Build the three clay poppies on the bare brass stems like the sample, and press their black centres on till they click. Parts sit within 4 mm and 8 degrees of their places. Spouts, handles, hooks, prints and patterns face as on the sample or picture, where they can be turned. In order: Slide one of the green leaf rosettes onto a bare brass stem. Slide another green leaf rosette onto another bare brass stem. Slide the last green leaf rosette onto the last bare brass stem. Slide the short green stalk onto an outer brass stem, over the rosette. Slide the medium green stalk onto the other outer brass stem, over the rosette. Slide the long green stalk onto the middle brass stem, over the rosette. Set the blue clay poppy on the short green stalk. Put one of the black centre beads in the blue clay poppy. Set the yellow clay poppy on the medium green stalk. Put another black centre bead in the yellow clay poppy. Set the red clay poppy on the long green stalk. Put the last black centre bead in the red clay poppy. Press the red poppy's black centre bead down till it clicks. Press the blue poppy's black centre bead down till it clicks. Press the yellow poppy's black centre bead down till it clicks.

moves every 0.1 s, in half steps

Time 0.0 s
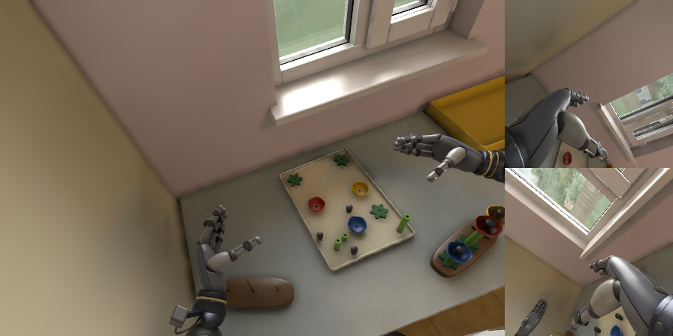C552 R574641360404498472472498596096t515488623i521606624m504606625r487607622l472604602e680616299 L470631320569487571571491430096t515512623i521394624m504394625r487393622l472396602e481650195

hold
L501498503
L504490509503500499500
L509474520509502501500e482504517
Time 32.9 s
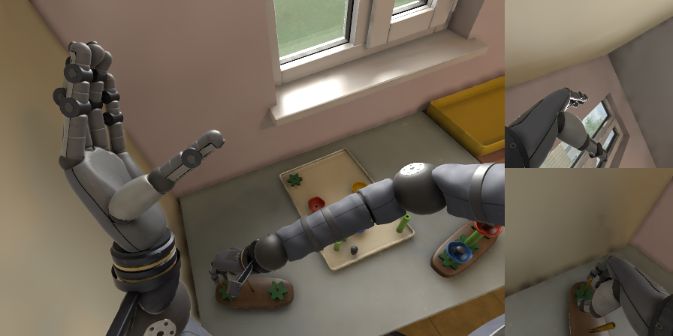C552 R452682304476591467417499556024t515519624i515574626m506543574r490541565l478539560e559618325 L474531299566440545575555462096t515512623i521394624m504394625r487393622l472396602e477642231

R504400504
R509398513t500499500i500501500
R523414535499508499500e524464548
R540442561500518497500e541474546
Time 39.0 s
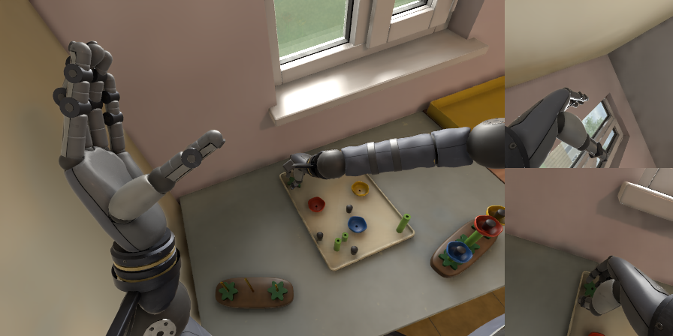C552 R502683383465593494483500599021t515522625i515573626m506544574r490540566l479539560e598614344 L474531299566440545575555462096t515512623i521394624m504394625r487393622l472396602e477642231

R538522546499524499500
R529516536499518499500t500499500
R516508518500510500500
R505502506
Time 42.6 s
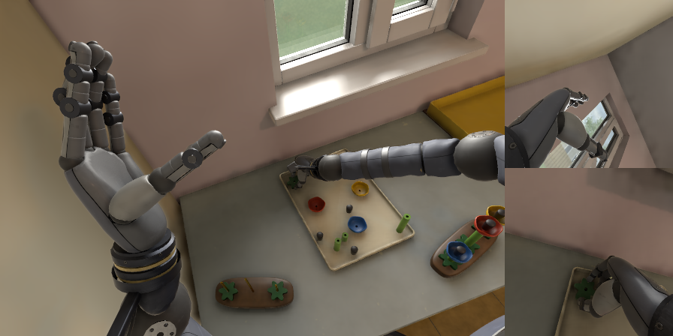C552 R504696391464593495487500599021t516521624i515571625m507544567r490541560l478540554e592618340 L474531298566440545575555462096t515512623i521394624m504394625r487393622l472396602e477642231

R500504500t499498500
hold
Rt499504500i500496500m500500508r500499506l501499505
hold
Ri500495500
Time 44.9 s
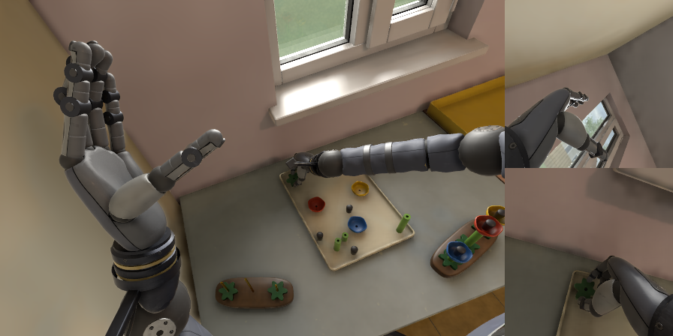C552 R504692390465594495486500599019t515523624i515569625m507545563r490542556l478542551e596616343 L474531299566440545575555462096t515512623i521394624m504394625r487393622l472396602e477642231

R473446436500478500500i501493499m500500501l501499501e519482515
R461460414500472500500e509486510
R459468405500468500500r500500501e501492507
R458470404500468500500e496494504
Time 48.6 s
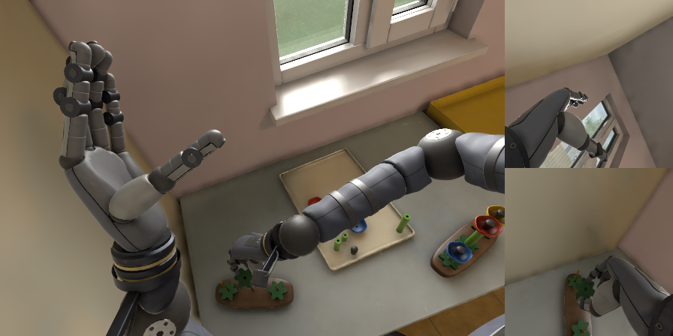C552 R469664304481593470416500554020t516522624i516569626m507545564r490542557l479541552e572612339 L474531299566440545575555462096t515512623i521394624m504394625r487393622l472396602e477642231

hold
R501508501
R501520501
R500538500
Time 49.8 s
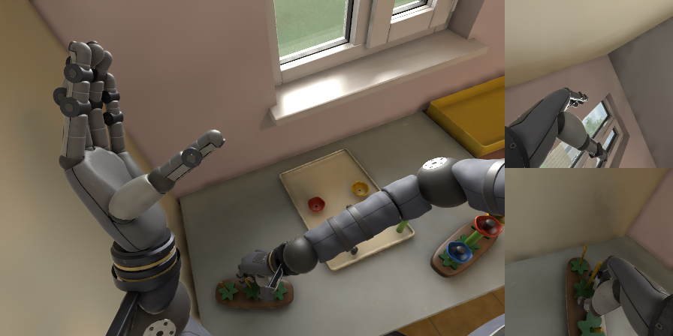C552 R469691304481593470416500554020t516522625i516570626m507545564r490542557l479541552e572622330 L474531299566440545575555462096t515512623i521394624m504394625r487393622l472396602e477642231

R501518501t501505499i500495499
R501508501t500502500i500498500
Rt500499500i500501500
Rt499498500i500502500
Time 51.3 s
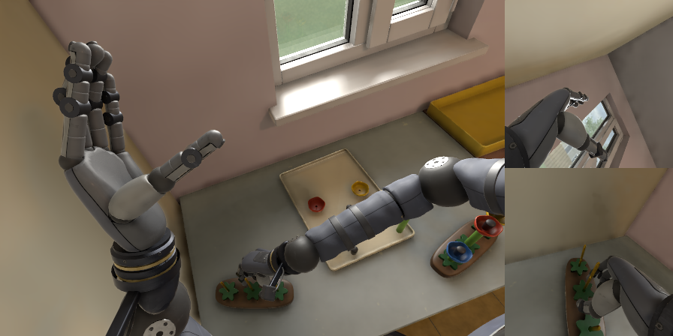C552 R470687305481593470416500554026t516518625i516574626m507544565r490542558l479541553e574621331 L474531299566440545575555462096t515512623i521394624m504394625r487393622l472396602e477642231

R520440522t499501500m500500506l500499503e520468541
R523444523m500500506r500500502l501498503e523472538
R519458518i499500500m500499504r500500502l501499503e520480528
R511472512m500499503r500500502e513486518
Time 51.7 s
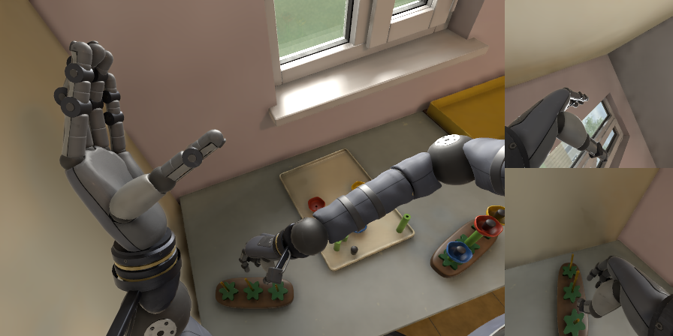C552 R474676310481593470416500554025t515519625i515575626m507544573r490541562l479539557e578616339 L474531299566440545575555462096t515512623i521394624m504394625r487393622l472396602e477642231

R504486504r500500502e507492507
Rr500500502l500500502
Rr500500502
hold
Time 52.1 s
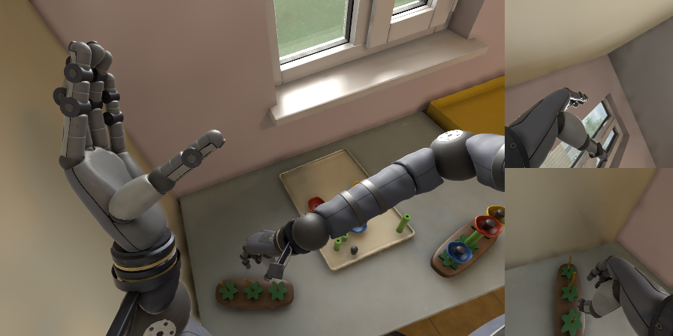C552 R475674310481593470416500554025t515519625i515575626m507543574r490541565l479539560e579615340 L474531299566440545575555462096t515512623i521394624m504394625r487393622l472396602e477642231

hold
Rt500497500i501504500m499500504
Rt500488501i502514501m499505522r500499501
Rt500477500i505522500m498529543
Rt500474498i506523498m499552542
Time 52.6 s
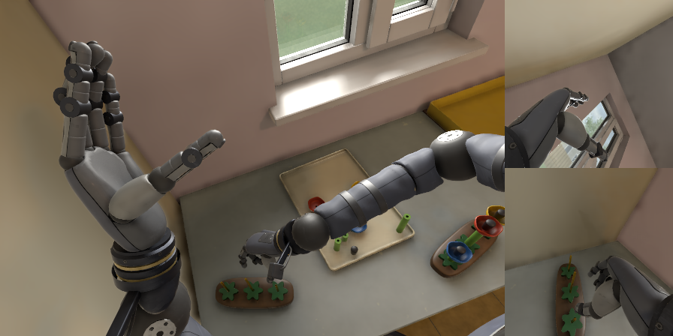C552 R475674310481593470416500554048t515506626i517590627m505550601r490540566l479539560e579615340 L474531299566440545575555462096t515512623i521394624m504394625r487393622l472396602e477642231

Rt500481497i506514498m501554524
Ri504508498m503532506
Rm502515500
Rt500499500
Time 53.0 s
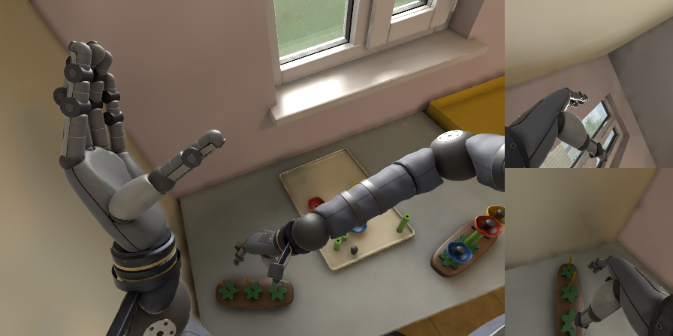C552 R474674310481593470416500554096t515488623i523605624m506603625r490540566l479539560e579615340 L474531299566440545575555462096t515512623i521394624m504394625r487393622l472396602e477642231

hold
hold
hold
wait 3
R514500506500502500500t500507501i500496501m500496500
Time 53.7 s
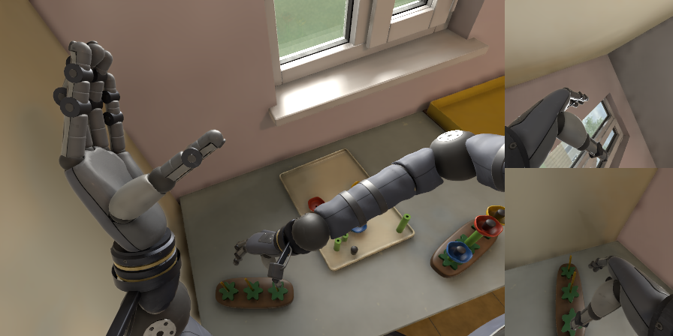C552 R475674310481593470416500554096t515488623i524605624m507606625r490540566l479539560e579615340 L474531299566440545575555462096t515512623i521394624m504394625r487393622l472396602e477642231

R529500514500504500500t500516501i500484501m500488500
R552500526501506499500t500515501i500484501m500487500
R573500534503508497500t500513500i500487500m500487500e568494520
R587502541503510497500t500513500i500487500m500487500e582490521
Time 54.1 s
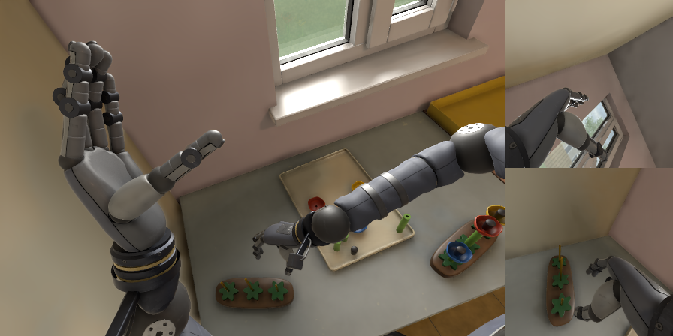C552 R487674316480594473419500559066t515507624i523587625m507590625r490540566l479539560e589615343 L474531299566440545575555462096t515512623i521394624m504394625r487393622l472396602e477642231

R591502542501510499500t500514500i500487500m500488500e590490517
R592502544501510499500t500513500i500488500m500488500e593488514
R594502545503512497500t500510500i500489500m500488500e592482510
R594502545503512497500t500508500i500495500m500489500e591478503
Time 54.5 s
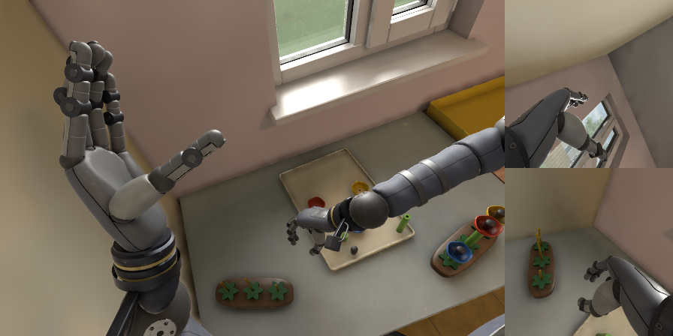C552 R505675325479595476424500565038t515521624i523572625m507575625r490540566l479539560e609612345 L474531299566441545575555462096t515512623i521394624m504394625r487393622l472396602e477642231

R594504542503510497500t500502500i500496500m500496500e589476498
R594512542503510497500t500502500m500496500e585476494
R589520544503510497500t501506498i500495499m500497499r500500499l500500499e580476488
R581530540500506497500t500502500i500499500m500498500r499500500l500501500e570478486
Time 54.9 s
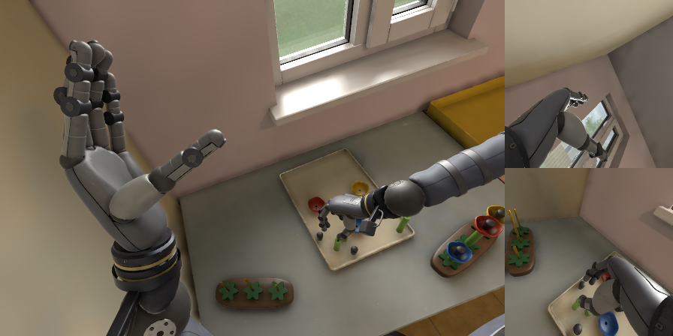C552 R527678336479596480429500571025t515527624i523567625m507568624r490540565l479539559e628607344 L474531299566440545575555462096t515512623i521394624m504394625r487393622l472396602e477642231

R572534535t500506499i500497500m500498500r500500499l500500499e557480486
R554532524t500498501i500502501m500500501r500500501l501500500e539488490
R532522515e522494491
R514512506i500502500l500500501e509498495
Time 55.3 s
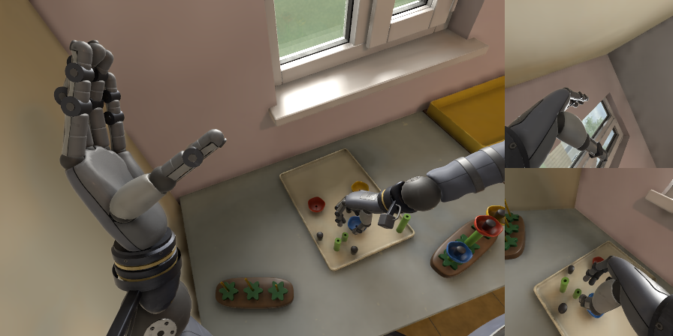C552 R537684340480596479429500571026t515526624i523568626m507568625r490540566l479539559e637604342 L474531299566441545575555462096t515512623i521394624m504394625r487393622l472396602e477642231

Re501498499
hold
hold
R497510497
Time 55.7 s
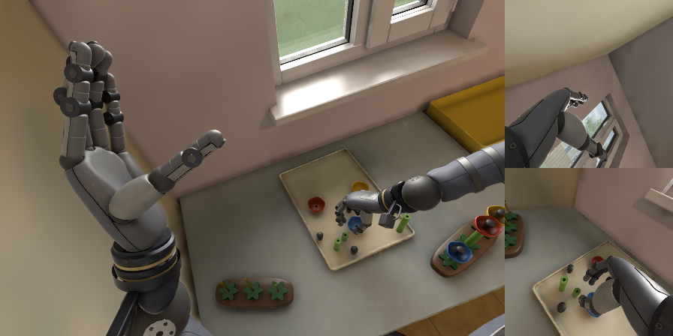C552 R537684340480596479429500571027t515526624i524568625m507568625r490540566l478539560e637604341 L474531299566440545575555462096t515512623i521394624m504394625r487393622l472396602e478642231

R493522493
R489536491
R488542489t500505500i500496500m500496500
R492536491i500495500m500495500
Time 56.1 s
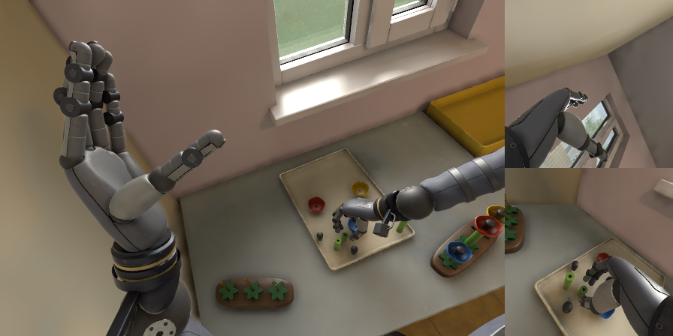C552 R535691339480596479429500571025t515527624i524567625m507567625r490540566l478539560e634609340 L474531299566440545575555462096t515512623i521394624m504394625r487393622l472396602e478642231

R498524494t500505500i500495500m500495500
R499512499t500504500i500495500m500495500
Rt500504500i500495500m500495500
Rt500504500i500495500m500494500
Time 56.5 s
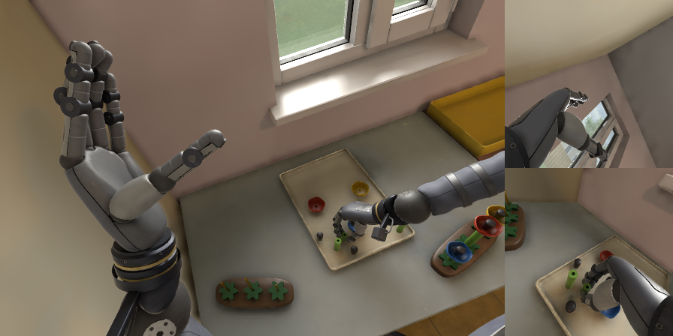C552 R535694338480596479429500571013t516533625i524561626m507560626r490540566l478539560e633611338 L474531299566440545575555462096t515512623i521394624m504394625r487393622l472396602e478642231

Rt499500500i500494500m500494500
Rt500504499i500498499m500499499r500500499
Rt500509497i499498499m499498498r500500498l501500498
Rt501515495i499497498m499497497r500500497
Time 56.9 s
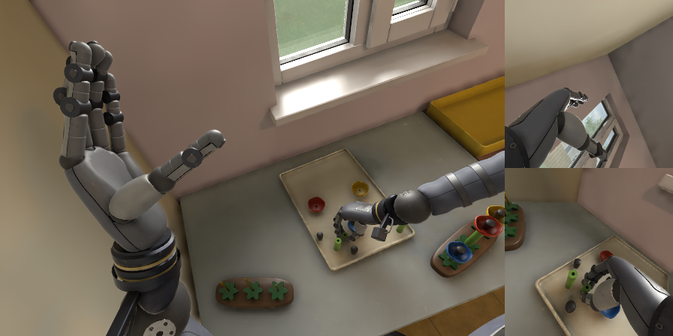C552 R535694338480596479429500571010t515534624i524559626m506558625r490540565l479539559e633611338 L474531299566440545575555462096t515512623i521394624m504394625r487393622l472396602e478642231

Rt501513496r500500497l501500497
R500498500i499494498m500494498r500500497
R500486500t500510497r500500497l501500497
R500472500i499493498r500500497e505484512
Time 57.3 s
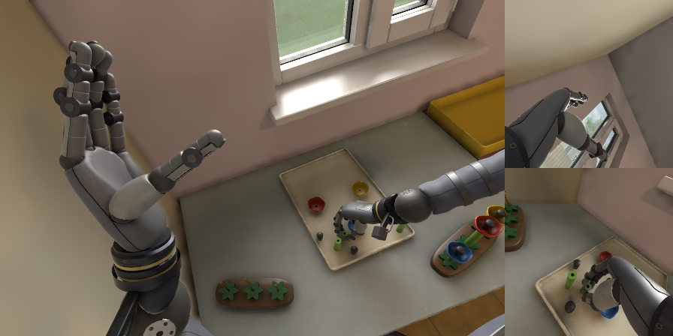C552 R535692338480596479429500571008t516535624i524559625m506558626r490540561l479539555e634610339 L474531299566440545575555462096t515512623i521394624m504394625r487393622l472396602e478642231

R500452500m500494497r500500497l500500498e509474516
R499436499r500501497l500500498e512468516
R492430494e506470516
R481432485500502500500r500501498l500501498e495478515
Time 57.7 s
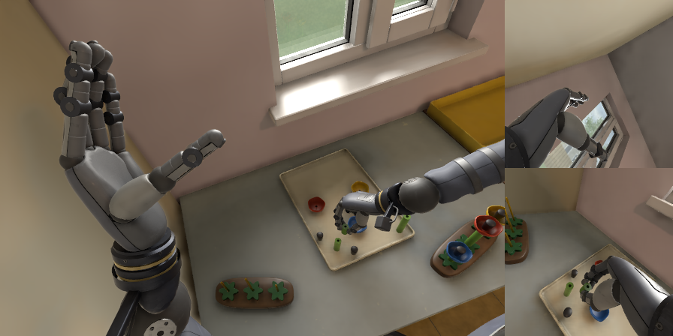C552 R534681338480596480430500571008t516535624i524558625m507558625r490541558l479539553e635604342 L474531299566440545575555462096t515512623i521394624m504394625r487393622l472396602e477642231

R462442472500504500500
R440454460500504500500
R426472450500506500500r499501499l500501499
R420486446500506500500e416546499
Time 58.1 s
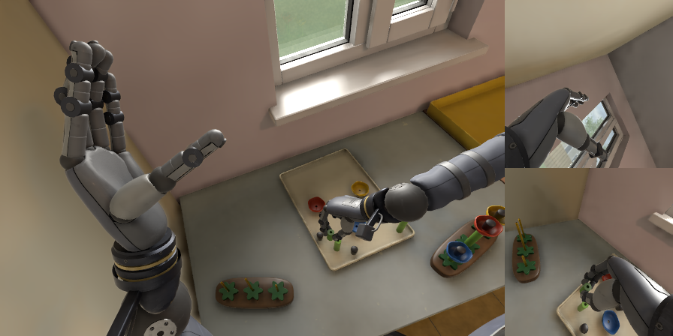C552 R521670328479596480433500574008t516535624i524558625m507558625r490541557l478541552e626608344 L474531299566440545575555462096t515512623i521394624m504394625r487393622l472396602e477642231

R419494441500506500500e407546494
R419494441500508500500r500502499l500501499e404544489
R420494443500508500500e404542479
R418496444500506500500e404538473
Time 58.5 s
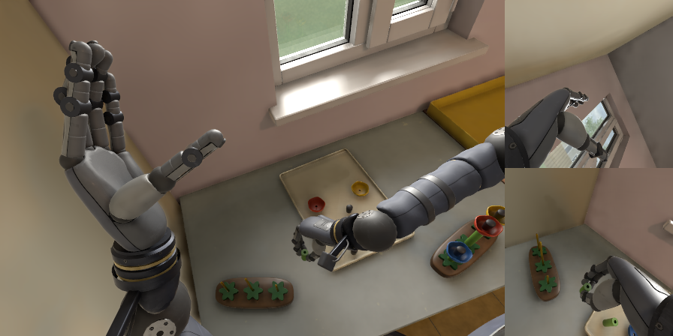C552 R503669316478596481436500577008t516535624i524558625m507558625r490543556l478542551e605617341 L474531299566440545575555462096t515512623i521394624m504394625r487393622l472396602e477642231

R424502447500506500500e411532469
R433508452e424526469
R452512467501502501500e448518474
R471514480
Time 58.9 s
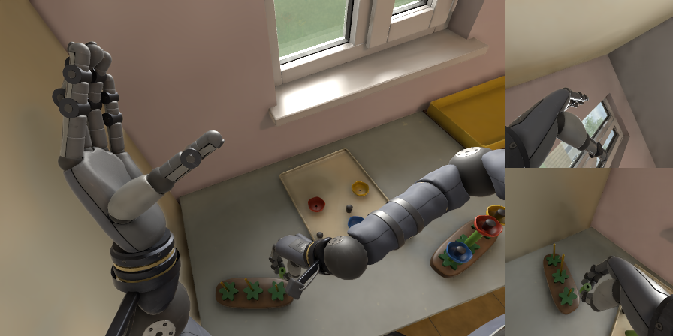C552 R490671307477596482438500579008t516535624i524558625m507558625r490543556l478542550e589623335 L474531299566440545575555462096t515512623i521394624m504394625r487393622l472396602e477642231

R489508491
R497502497
hold
hold
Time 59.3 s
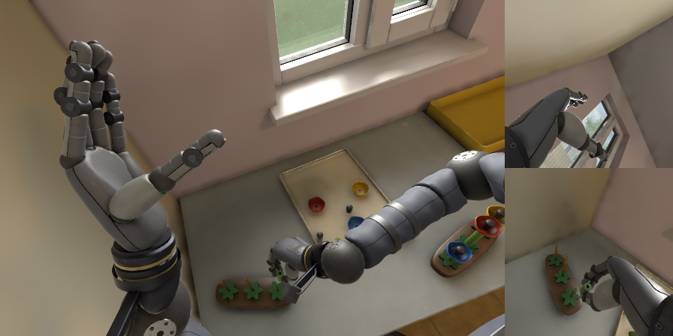C552 R489672307477596482438500579008t516535624i524558625m507558625r490543556l478542550e587624334 L474531299566440545575555462096t515512623i521394624m504394625r487393622l472396602e477642231

R491500490506500498500
R481504479512500495500
R480508478513500494500
R485512484510500496500
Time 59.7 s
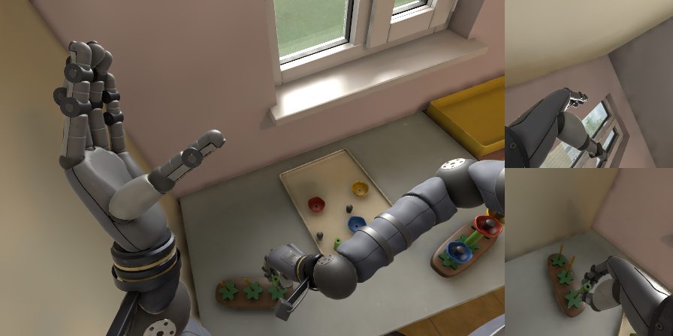C552 R486673303480597490438496579008t516535624i524558625m507558625r490543556l478542550e582625331 L474531299566440545575555462096t515512623i521394624m504394625r487393622l472396602e477642231

hold
R499504499503500500500
hold
R501500499
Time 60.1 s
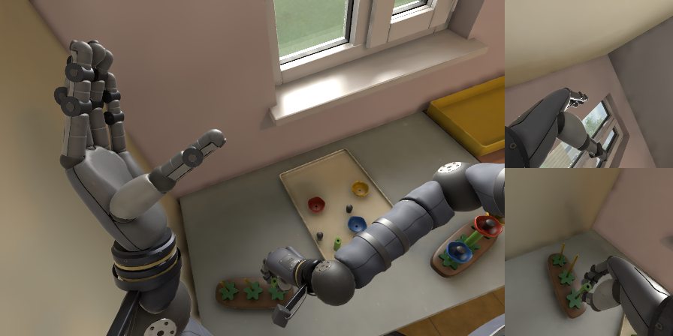C552 R486674303480598491438494579008t516535624i524558625m507558625r490543556l478542550e580626329 L474531299566441545575555462096t515512623i521394624m504394625r487393622l472396602e477642231

hold
R501502499
R501506499
R500510500
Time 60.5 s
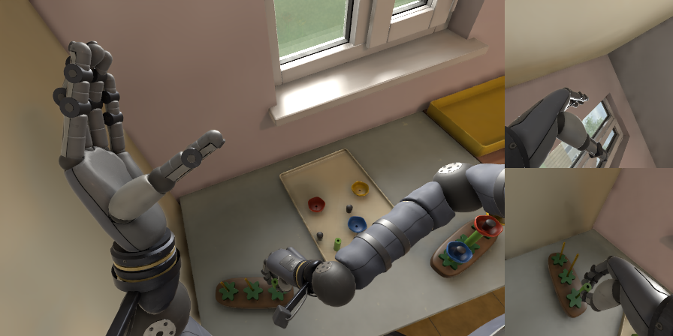C552 R486675303480598491438494579008t516535624i524558625m507558625r490543556l478542550e580626329 L474531299566440545575555462096t515512623i521394624m504394625r487393622l472396602e477642231

R500510500
hold
hold
hold
R500508500
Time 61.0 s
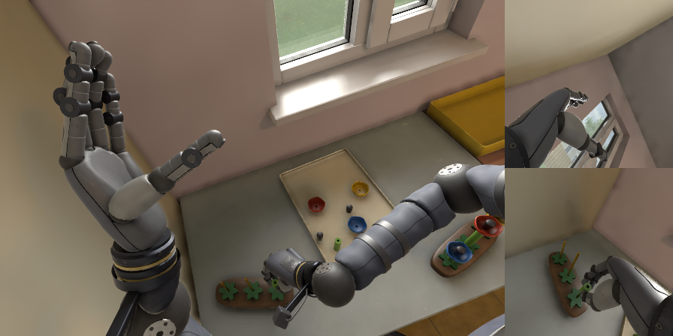C552 R486676303480598491438494579008t516535624i524558625m507558625r490543556l478542550e581626329 L474531299566440545575555462096t515512623i521394624m504394625r487393622l472396602e477642231

R500518500e499500501
R500528500
R500536500
R501536499
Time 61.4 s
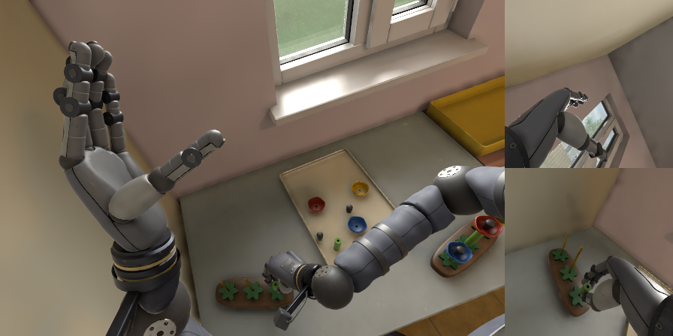C552 R486681303480598491438494579008t516535624i524558625m507558625r490543556l478542550e581627328 L474531299566440545575555462096t515512623i521394624m504394625r487393622l472396602e477642231

R500528500
R500522500
R500516500t501508498i499495498m500495498
R500508500t500503499i499498499m500498499
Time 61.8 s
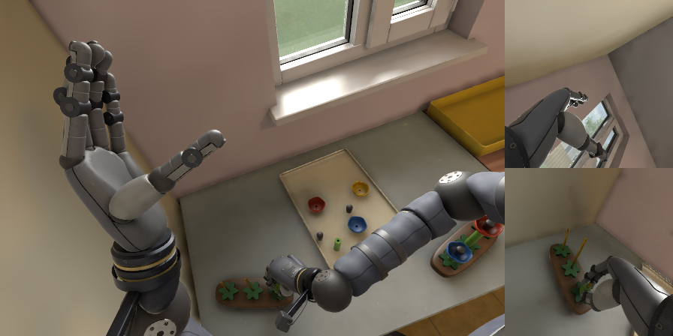C552 R486687303480598491438495579009t516534624i524558625m507558625r490543556l478542550e581629326 L474531299566440545575555462096t515512623i521394624m504394625r487393622l472396602e477642231

Rt500499500i500501500m500501500
Rt500498500i500502500m500502500
Rt500497500i500503500m500504500
Rt500497500i500503500
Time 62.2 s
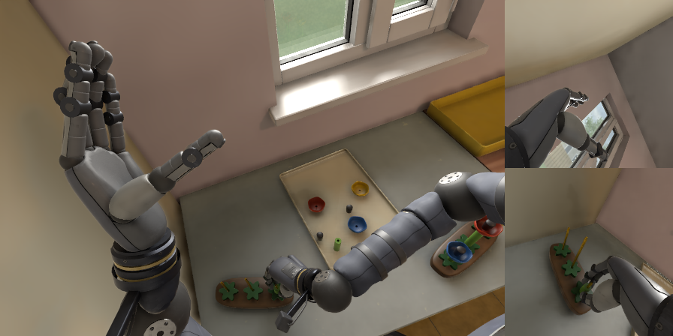C552 R486687303480598491438494579014t516532624i524561625m507561625r490543556l478542550e581629326 L474531299566440545575555462096t515512623i521394624m504394625r487393622l472396602e477642231

Rt500499500
Rt500499500i500502500m500502500r500498504l501498504
Rr500499503l500499503
Rr500498506l501498505
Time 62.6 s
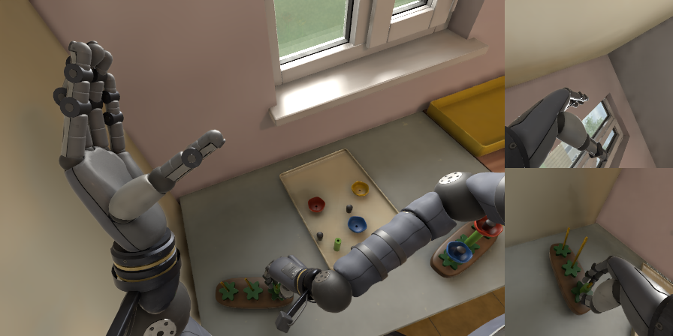C552 R486687303480598491438494579018t515530624i524563625m507564625r490542558l478540553e581629326 L474531299566440545575555462096t515512623i521394624m504394625r487393622l472396602e477642231

Rr500499504l500499503
Rr500500504
Rr500500502l500500502
R500498500r500500502
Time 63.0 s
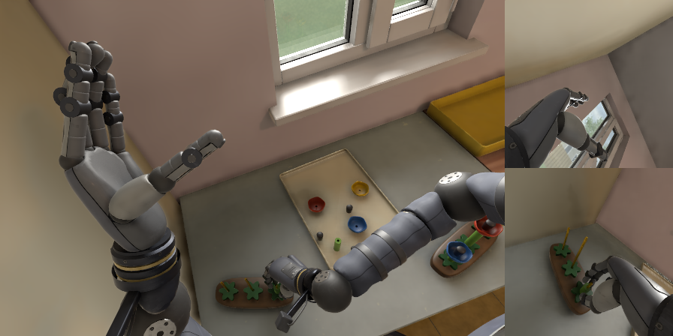C552 R486687303480598491438494579019t515530624i524564625m507564626r490541563l478539557e581629326 L474531299566440545575555462096t515512623i521394624m504394625r487393622l472396602e477642231

R500486500r500500502l501500502
R505472503t500495500i500504500m500504500r500500502l501500502
R525462516497500500500r500499501e522484528
R546460531496502501500r500499501e544478541
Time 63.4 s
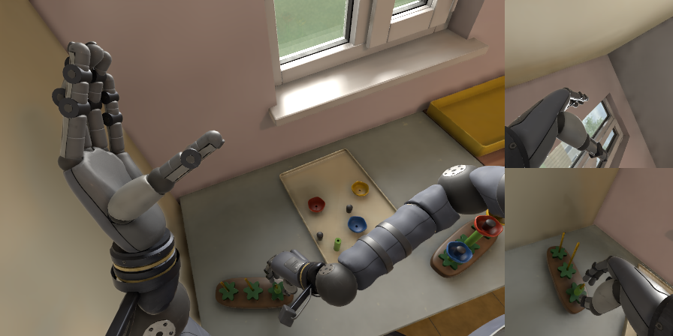C552 R489681305480598490439495579026t515526624i524567625m507568626r490540566l479539559e583627329 L474531298566440545575555462096t515512623i521394624m504394625r487393622l472396602e477642231

R568472547496504501500e573478543
R583488557494504502500e591478539
R588496561494502502500e601472536
R588498561494502502500e602466530
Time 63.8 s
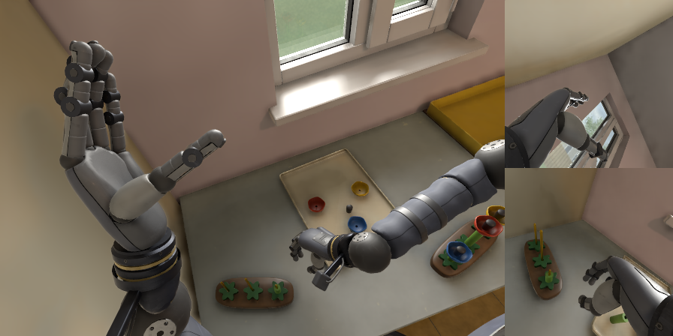C552 R506678317478597487441497580027t515525624i524568625m507568626r490540566l479539559e602622337 L474531299566441545575555462096t515512623i521394624m504394625r487393622l472396602e477642231

R587498559494504502500e602462525
R586500558494504502500e598458517
R583504555494504502500e592458510
R574510550496502501500
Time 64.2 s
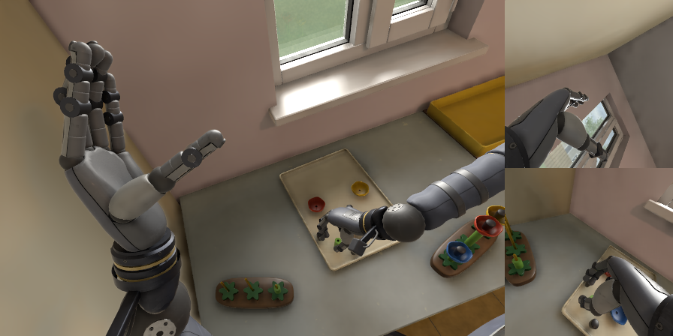C552 R525678329476596484443499582027t515525624i524568625m507568626r490540566l479539559e623613341 L474531299566441545575555462096t515512623i521394624m504394625r487393622l472396602e477642231

R554516537
R533514522
R515510511
hold
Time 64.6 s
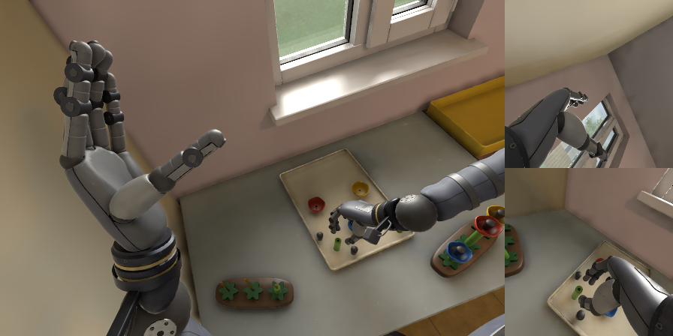C552 R531681333476596484443500582027t515525624i524568625m507568626r490540566l479539559e631610341 L474531299566440545575555462096t515512623i521394624m504394625r487393622l472396602e477642231

R500500500
hold
R500502500
R497510497
R495522494
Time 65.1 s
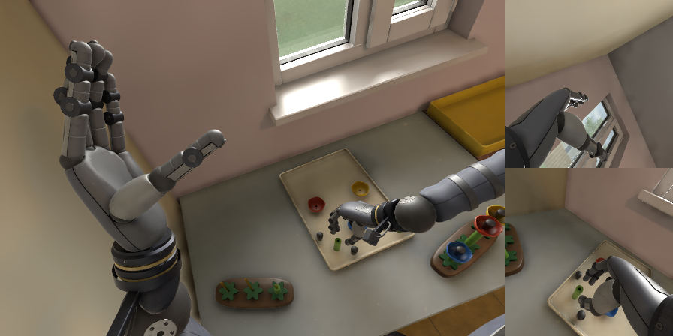C552 R531682333476596484443500582027t515525624i524568625m507568626r490540566l479539559e631610340 L474531299566440545575555462096t515512623i521394624m504394625r487393622l472396602e477642231

R489534491
R488540489t500504500i500496500m500495500
R492534494t500505500i500495500m500494500e483516493
R497524497i500495500m500494500
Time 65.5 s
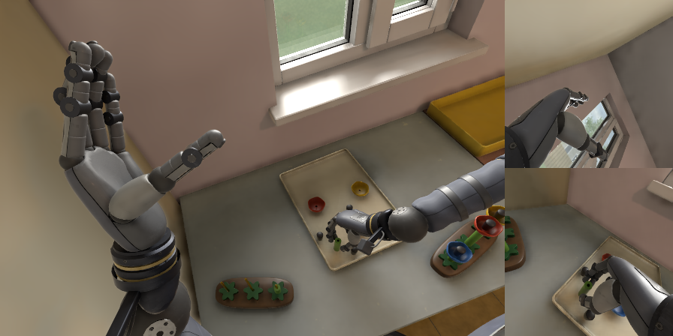C552 R529690331476596484443500582019t515529624i524564625m507563626r490540566l479539559e628615338 L474531299566440545575555462096t515512623i521394624m504394625r487393622l472396602e477642231

R500512500t500504500i500495500m500494500
Rt500503500i500495500m500494500
R500500500t500504500i499495500m500494500
Rt499499500i499495500m499499499
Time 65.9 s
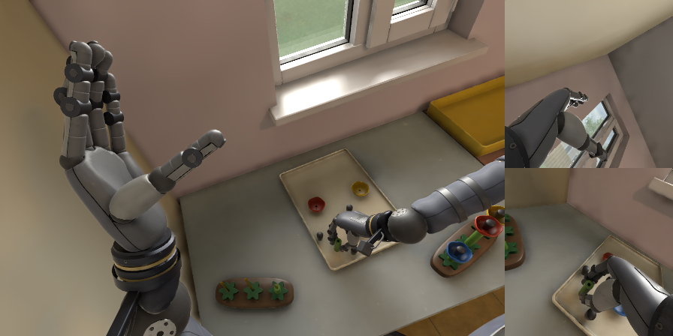C552 R529691331476596484443500582012t516531625i524559626m507558626r490540566l479539559e627615338 L474531299566440545575555462096t515512623i521394624m504394625r487393622l472396602e477642231

Ri500494500
Rt500505499i500499499m500496499
Rt501511497i499498498m500494498r500500498l500500498
Rt501510498i499500499m500496499r500500497
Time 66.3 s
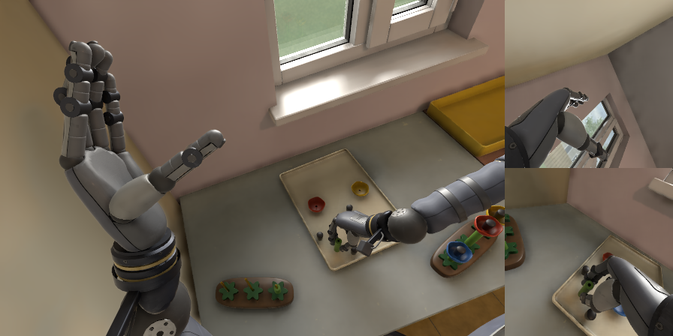C552 R529691331476596484443500582010t515532624i524557625m506556625r490540565l479539558e627615338 L474531299566440545575555462096t515512623i521394624m504394625r487393622l472396602e477642231

R500498500t501510498i499497499m500495498r500500497l501500497
R499486501t501509498r500500497
R494470500i499495499r500500497l501501498
R474454491500498500500r500500497l500500498
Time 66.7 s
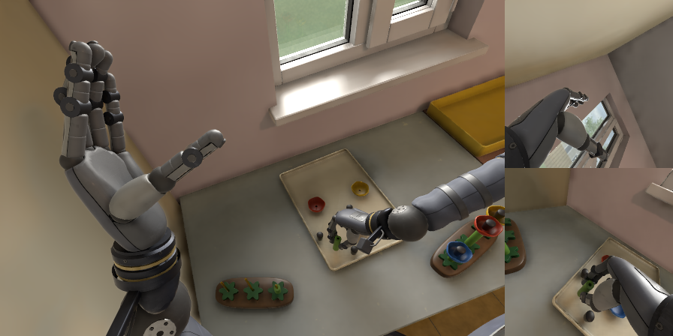C552 R528688331476596484443500582010t515532624i524558626m507557626r490540562l479539556e627614339 L474531299566440545575555462096t515512623i521394624m504394625r487393622l472396602e477642231

R449448484500496500500m499494497r500500497l500500498
R422452475500492500500t501509497i499496498l500500498e431502521
R407460470499490499500r500501497l500501498e412506519
R401462470499490499500t501510497l500501498e406508511
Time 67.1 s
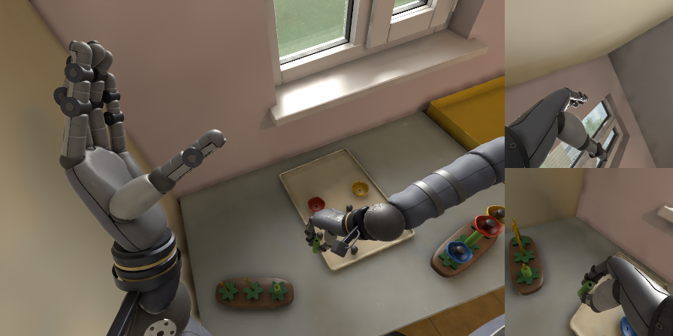C552 R511677326477596482438500578009t515532624i523557625m506556625r490540558l479540553e614615342 L474531299566440545575555462096t515512623i521394624m504394625r487393622l472396602e477642231

R403462469500492500500e405506507
R403462469501490501500r499501499l500501499e403500503
R403462469500490500500m500494497e404496497
R403462471500490500500t501511497i499495498r500501499l500501499e404492491
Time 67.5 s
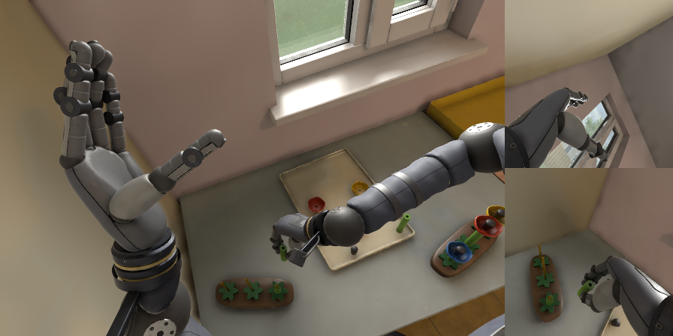C552 R489669319479596480433500574009t515532624i523557625m506556625r490541557l478541551e593615343 L474531299566440545575555462096t515512623i521394624m504394625r487393622l472396602e477642231

R403464469500490500500r500502499e404490489
R403464469500490500500m499493497e405486483
R403466469500492500500e408482477
R405474472501492501500e414480472
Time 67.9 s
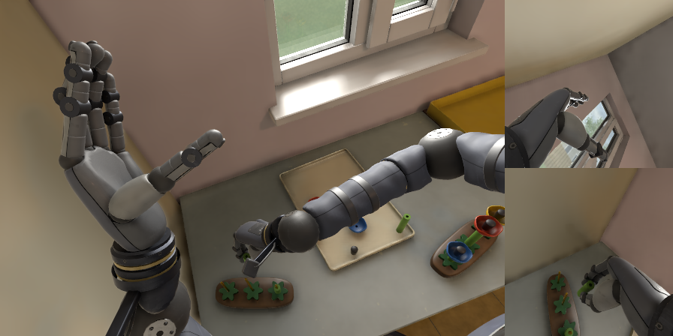C552 R471662313480596479428501569009t515532624i523557625m506556625r490543556l478542551e572612339 L474531299566440545575555462096t515512623i521394624m504394625r487393622l472396602e477642231

R414484472501492501500e423484467
R436496479e444492470
R460506488e466500477
R482508495e485502489
